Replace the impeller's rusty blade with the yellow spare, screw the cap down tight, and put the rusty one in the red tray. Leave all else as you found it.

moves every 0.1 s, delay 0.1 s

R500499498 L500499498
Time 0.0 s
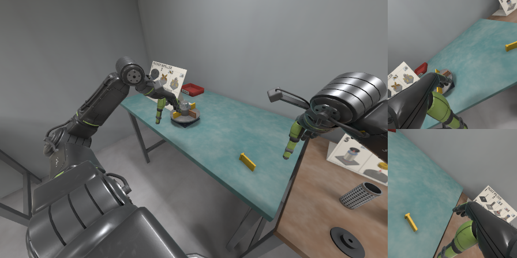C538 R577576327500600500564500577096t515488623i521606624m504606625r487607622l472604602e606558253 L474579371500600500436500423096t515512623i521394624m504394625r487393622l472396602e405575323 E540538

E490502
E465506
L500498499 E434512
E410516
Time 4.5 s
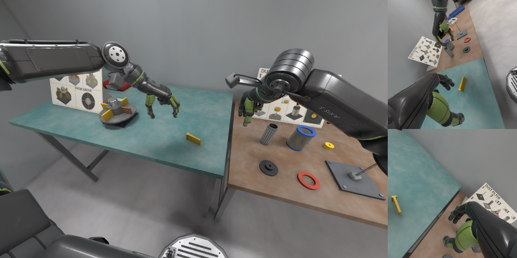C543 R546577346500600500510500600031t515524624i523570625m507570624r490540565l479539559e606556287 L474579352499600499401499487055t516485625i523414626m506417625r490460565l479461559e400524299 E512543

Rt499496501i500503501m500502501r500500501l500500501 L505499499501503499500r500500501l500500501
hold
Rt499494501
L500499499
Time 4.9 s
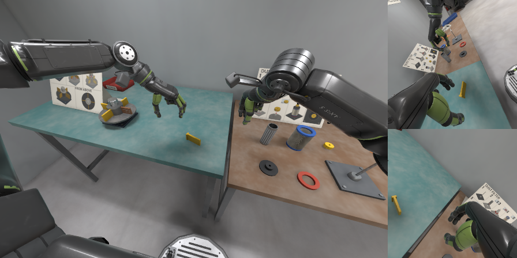C543 R546576346500600500510500600031t515524624i523571626m507570625r490540566l478539560e607556287 L477580353500600500400500492068t515494625i523412626m506412625r490460566l479461560e401524300 E512543

hold
R501499499 L500498498
R501499498
L501498498
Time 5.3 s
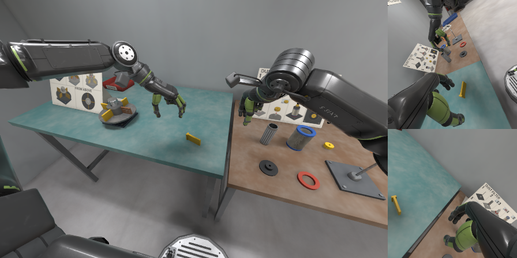C543 R546576346500600500510500600034t515522624i523572626m507571625r490540566l478539560e607556287 L477579353500600500400500492068t515495625i523412626m506412625r490460566l479461560e400524300 E512543

hold
R501499499
hold
B500502500
B501508498
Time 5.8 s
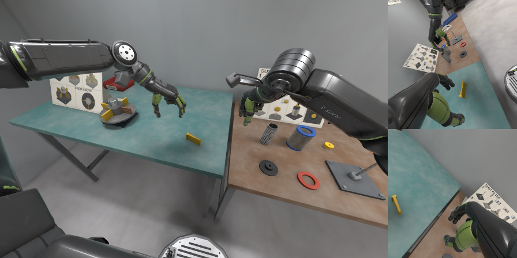C543 R547576346500600500510500600034t515522624i523572626m507571625r490540566l478539560e607556287 L477579353500600500400500492068t515495625i523412626m506412625r490460566l479461560e401524300 E512543

B503516496
B504524495
B505531494
B506537493
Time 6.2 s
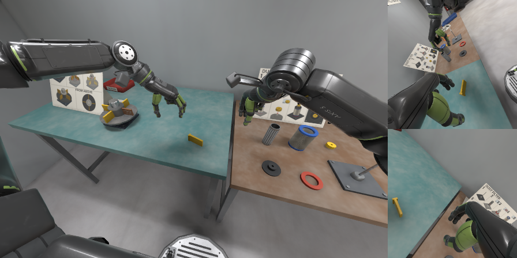C542 R546576346499600500510500600034t515522624i523572626m507571625r490540566l478539560e605556287 L476579353500600501400500492068t515495625i523412626m506412625r490460566l479461560e399524301 E512543

B507543491
B507549490
B508553489
B509557488
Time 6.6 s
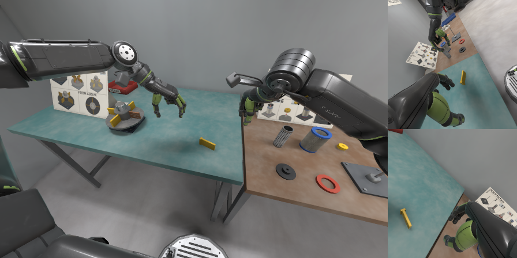C543 R546576346500600500510500600034t515522624i523572626m507571625r490540566l478539560e606556287 L477579353500600500400500492068t515495625i523412626m506412625r490460566l479461560e400524300 E512543

B510560487
B510563487
B510565487
B510564487
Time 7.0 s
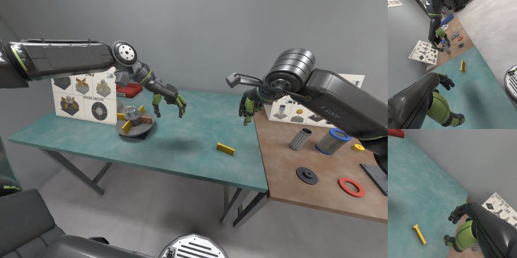C543 R547576346500600500510500600034t515522624i523572626m507571625r490540566l478539560e606556287 L477579353500600500400500492068t515495625i523412626m506412625r490460566l479461560e400524300 E512543

B511564486
B510563487
L501499499 B510560487
B509556488
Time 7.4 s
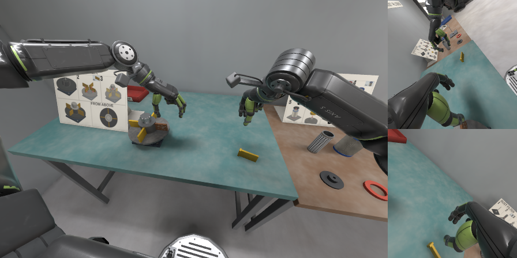C543 R547576346500600500510500600034t515522624i523572626m507571625r490540566l478539560e607556287 L477579353500600500400500492068t515495625i523412626m506412625r490460566l479461560e401524300 E512543

B508553489
B507548490
B507543491
B506537492
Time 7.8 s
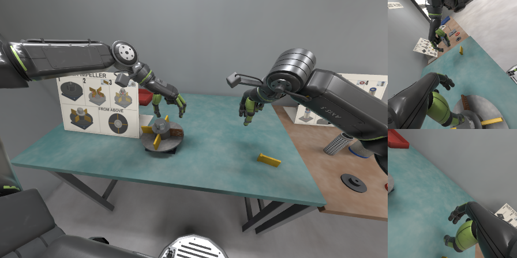C543 R547576346500600500510500600034t515522624i523572626m507571625r490540566l478539560e608556286 L477579352500600500400500492068t515495625i523412626m506412625r490460566l479461560e401524300 E512543

B505530494
B504523496
B502516497
B501509498
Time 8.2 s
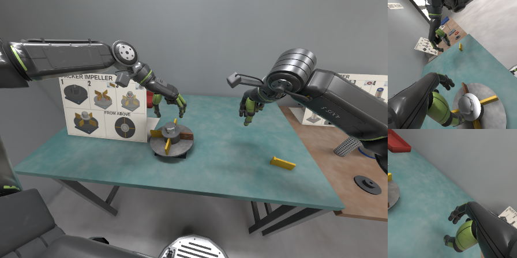C543 R547576346500600500510500600034t515522624i523572626m507571625r490540566l478539560e608556286 L477579352500600500400500492068t515495625i523412626m506412625r490460566l479461560e402524300 E512543

hold
hold
hold
hold
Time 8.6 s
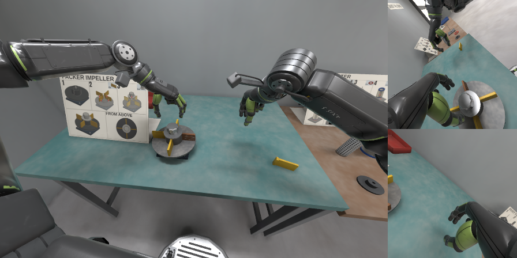C543 R547576346500600500510500600034t515522624i523572626m507571625r490540566l478539560e607556287 L477579352500600500400500492068t515495625i523412626m506412625r490460566l479461560e401524300 E512543

hold
hold
hold
hold
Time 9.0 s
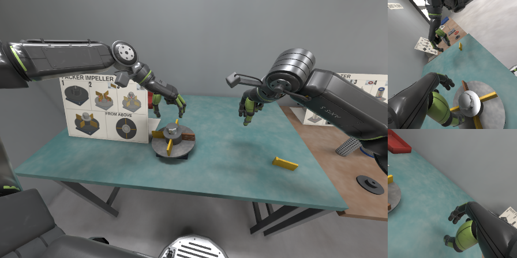C543 R547576346500600500510500600034t515522624i523572626m507571625r490540566l478539560e607556287 L477579352500600500400500492068t515495625i523412626m506412625r490460566l479461560e401524300 E512543

L502512495
L503526492
L502532493
L501530497500499500500t500496500i500505500m500506500
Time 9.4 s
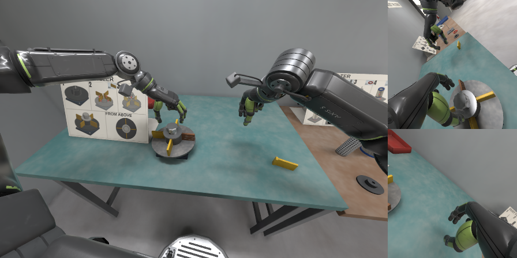C543 R547576346500600500510500600034t515522624i523572626m507571625r490540566l478539560e607556287 L477587351500600500400500492068t515495625i523412626m506412625r490460566l479461560e400526301 E512543

L501519498t500490500i500511500m500512500
L500507499t500490500i500511500m500512500
L500500499500498500500t500490500i500512500m500512500
L500499498500496500500t500491500i500512500m500512500
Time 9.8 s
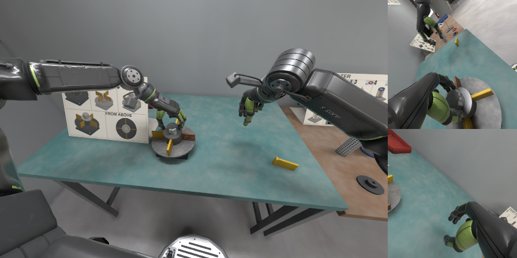C543 R547576346500600500510500600034t515522624i523572626m507571625r490540566l478539560e607556287 L477594350500600500400500491049t515486625i523422626m506423625r490460566l479461560e399528302 E512543

L500498498500492500500t500490500m501500500
L499499499500486500500t500501499i500502499m500502499
L499499499500473501500t502484496i499507497m500509496r500500498l500500499
L500499500501463501500t504469490i498516495m499519493r500500497l501500497e518454482
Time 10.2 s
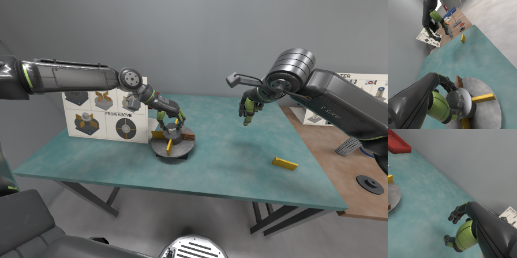C543 R547576346500600500510500600034t515522624i523572626m507571625r490540566l478539560e607556287 L477594350500600499403500474043t514483625i525426626m507424626r490460566l479461560e399526300 E512543

L500498501501466500500t506458485i497522494m499525491
L499498502501475500500r500500497l501499497
L498498502500479500500t510460485m498525490r500500497l501500497
L497498501500480500500i496519495m498525491e526474491
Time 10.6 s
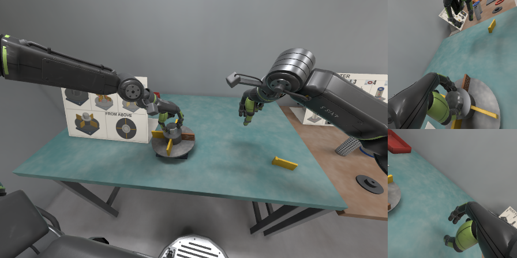C542 R547576346500600500510500600034t515522624i523572626m507571625r490540566l478539560e606556287 L478594350500600500423500436039t513481624i525429625m507425626r490460562l479460556e408509294 E512543

L497498501501481501500i496520494r500500497l500500498
L498498500501480501500e505497499
L498499499500477500500t501461485i497522493m500523491r500499497l500500498e502501502
L498499499500474500500e502502505
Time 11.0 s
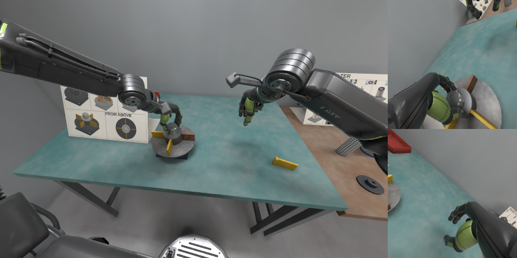C543 R546576346500600500510500600034t515522624i523572626m507571625r490540566l478539560e606556287 L478594350500600500445500417039t520480624i524427625m506426626r490460559l479460554e414502291 E512543

L499498499501473500500t499461485l500499498e504503507
L499498499501477500500r499499498e503504507
L498498499501487500500
hold
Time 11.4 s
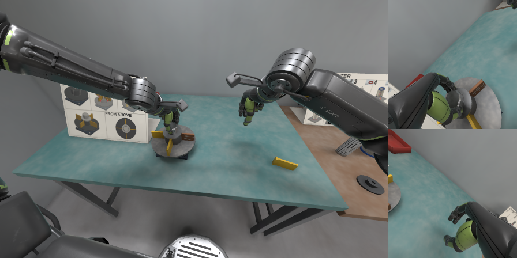C543 R546576346500600500510500600034t515522624i523572626m507571625r490540566l478539560e606556287 L478594350501600500476500403039t519480624i524428625m506426626r490459557l479459552e415503294 E512543

Lt499461485r500498499l500499499
hold
L499498499t498475494i498513497m500514496r500499500
L500499501501500500500t500496500i500502500m500503500r500501500l500501501e498505505
L503502503503500500500t500502500i500498500m500498500e495511509
L506506507506500499500t500503500i500496500m500496500r500501500e495517515
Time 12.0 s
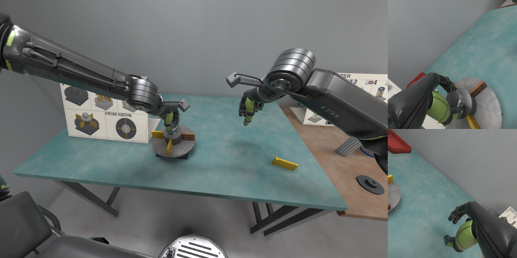C543 R546576346500600500510500600034t515522624i523572626m507571625r490540566l478539560e606556287 L478594351500600501477501403040t519482624i524427625m506426626r490457556l478459551e415504295 E512543

L511508510507500498500t500499500i500498500m500498500e497520519
L517508510507500498500t501497499i500497500m500497500e501521520
L522506513506500499500t500504500i500488500m500489500r500500503l501501502e506522522
L527502522t497516499i500477500m500477499r500501504l501501505e511525525
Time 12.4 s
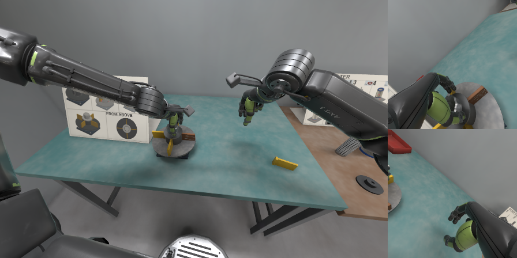C542 R547576346500600500510500600034t515522624i523572626m507571625r490540566l478539560e607556288 L483597355502600509477509403053t519491624i524425625m506423626r490458556l478459552e415511302 E512543

L522503532t497527497i499475499m500473499r500503505e511526525
L505504538t500525495i499484499r500501506e505520516
L485502536t503516495l500500502
L466500524t502505497i500496499m500498500r500499503l500500502
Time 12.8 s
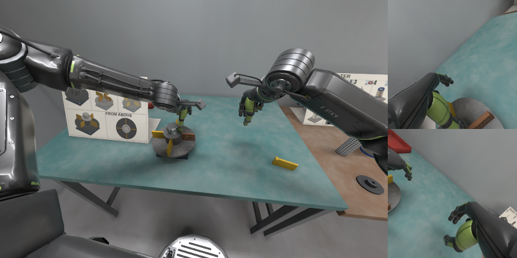C543 R547576346500600500510500600034t515522624i523572626m507571625r490540566l478539560e607556287 L490597367502599511477511403096t514517621i524398625m506396625r490461562l478461556e418520310 E512543

L457499505t498498499r500500502
L458500482t494498500l500500502
L471501464t495501500r500500501
L494501455t497500500l501500501
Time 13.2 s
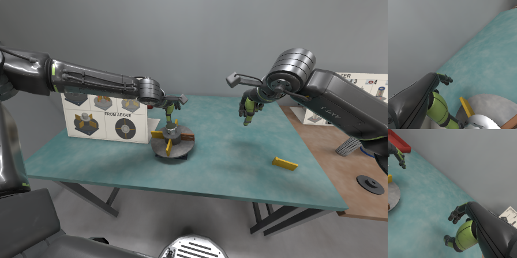C543 R546576346500600500510500600034t515522624i523572626m507571625r490540566l478539560e606556286 L475597370502599511478512403096t517514621i524395624m506393625r490460565l478461558e406522304 E512543

L516500460t495497501
L535501474t499498501
L544501493t498499500e536493522
L541501514t506498501
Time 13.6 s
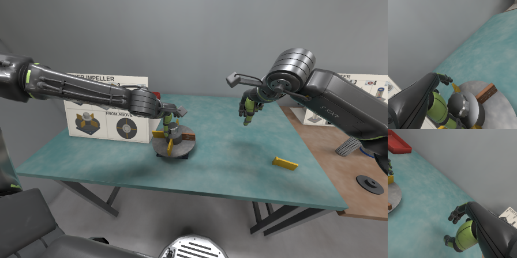C542 R547576346500600500510500600034t515522624i523572626m507571625r490540566l478539560e607556287 L479597356503599512477512403096t511514621i524394624m506394625r490460566l479461559e406521303 E512543

L527500531t507496502
L506499540t504495502
L485499537501500499500t504494502
L466500524t501494502
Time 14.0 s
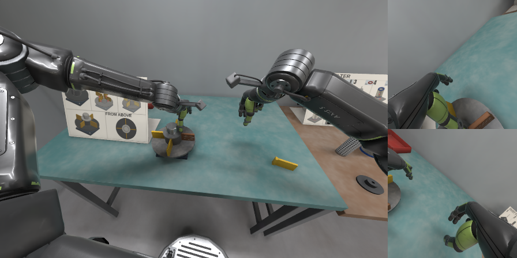C543 R546577346500600500510500600034t515522624i523572626m507571625r490540566l478539560e606556287 L489597367502599511477511403096t517515621i524394624m506394625r490460566l479461559e418520310 E512543

L457500505t501495502
L459500483t497496502
L472501466t497498501
L495503457t497502500
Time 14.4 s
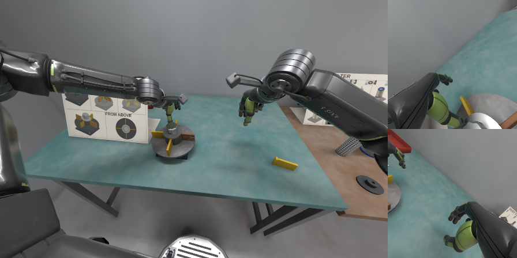C543 R547577346500600500510500600034t515522624i523572626m507571625r490540566l478539560e607556287 L475596370503599511478512403096t521508624i524394624m506394625r490460566l479461559e406523304 E512543

L516503459t499504499e500499499
L535503472t501505498e522495514
L544503492t504504498
L542502514t504503499
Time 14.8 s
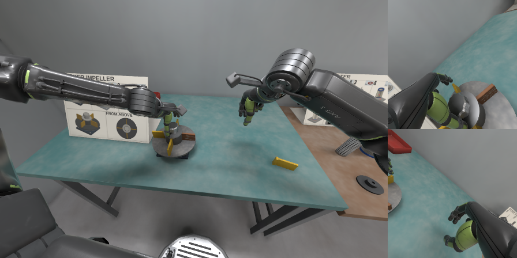C542 R547576346500600500510500600034t515522624i523572626m507571625r490540566l478539560e607556287 L479596356503599512477512403096t516510623i524394624m506394625r490460566l479461559e406522303 E512543

L528501530t503501499
L506500538
L484499536t501495501
L464499525t497494502
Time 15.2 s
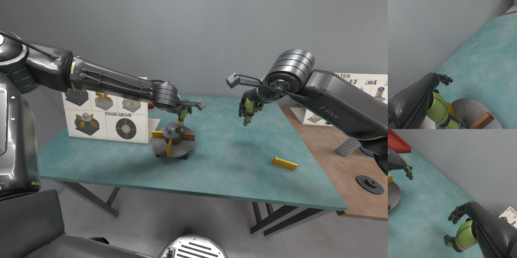C543 R546577346500600500510500600034t515522624i523572626m507571625r490540566l478539560e606556287 L489597369502599511477511403096t525515620i524394624m506394625r490460566l479461559e417521310 E512543

L455500505t492497502
L457502481t492505499
L471502463t494512497e465508478
L494504453t496517495e480505487
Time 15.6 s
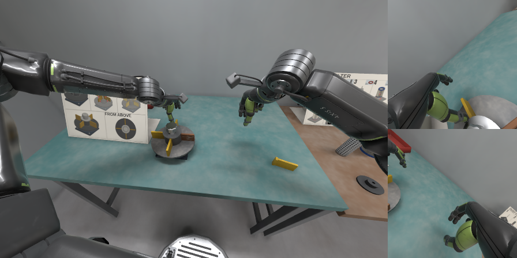C543 R546577346500600500510500600034t515522624i523572626m507571625r490540566l478539560e607556286 L475596371503599512478513403088t520497626i524394624m506394625r490460566l479461559e406523304 E512543

L517503458t500511496e502498500
L536502475t496505498e524491514
L544501494t502502500e537491521
L540500515t504499501
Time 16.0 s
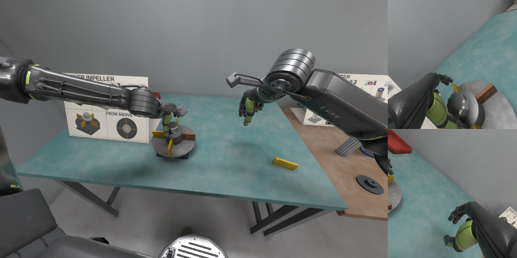C542 R547576346500600500510500600034t515522624i523572626m507571625r490540566l478539560e607556287 L480596356503599512477512403096t513514620i524394624m506394625r490460566l479461559e406522303 E512543

L526500530t505495502
L505499539t499492502
L484499536t502492503
L465499522t499493503
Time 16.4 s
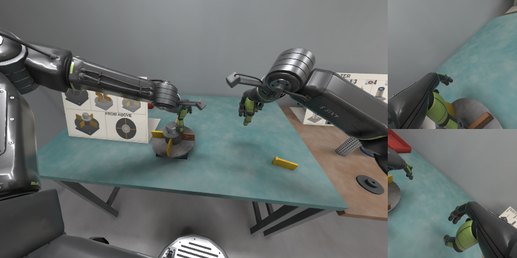C543 R546576346500600500510500600034t515522624i523572626m507571625r490540566l478539560e606556287 L490596367502599511477511403096t519516620i524394624m506394625r490460566l479461559e417521310 E512543

L461500508t498495502
L476501501
Lt498498501
Lt497497501
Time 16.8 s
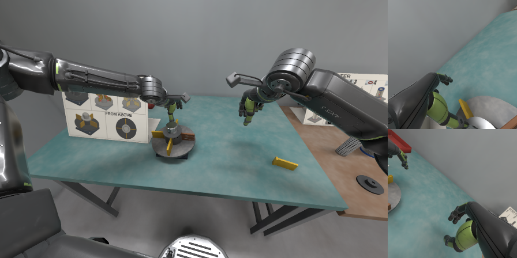C542 R547576346500600500510500600034t515522624i523572626m507571625r490540566l478539560e607556287 L478596373503599511478511403096t520511622i524394624m506394625r490460566l479461559e410523307 E512543

L499502500t498498501
Lt497497501
Lt499497501
Lt498497501
Lt499497501
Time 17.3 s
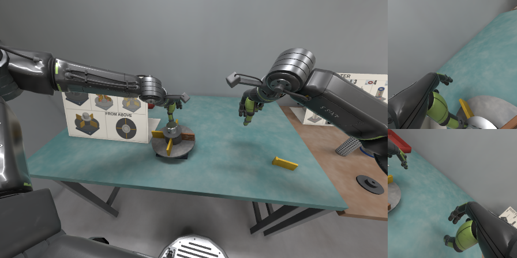C542 R547576346500600500510500600034t515522624i523572626m507571625r490540566l478539560e607556287 L478596373503599511478511403096t520511622i524394624m506394625r490460566l479461559e410523307 E512543

Lt497497501
Lt499497501
Lt497497501
Lt499497501
Lt497497501
Lt499497501
Lt497497501
L492501493t499497501
L480501481t497497501
L478502469t499499500
L492503458t497503499
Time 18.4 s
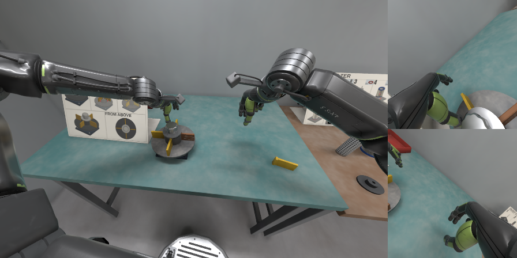C543 R546576346500600500510500600034t515522624i523572626m507571625r490540566l478539560e606556287 L473595368503599511478512403096t520505624i524394624m506394625r490460566l479461559e405523304 E512543

L513503460t499504499e499500499
L533503472t500504499e520495513
L542502491t499503499e535492521
L542501512t503501500
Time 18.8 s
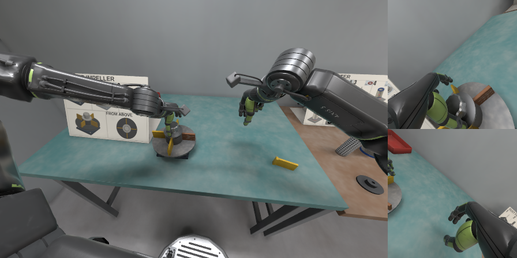C542 R547576346500600500510500600034t515522624i523572626m507571625r490540566l478539560e607556287 L481596356503599511477512403096t516509623i524394624m506394625r490460566l479461559e405522303 E512543

L529501528t503500500
L509500538t502497501
L488499537t498494501
L468499528t494494502
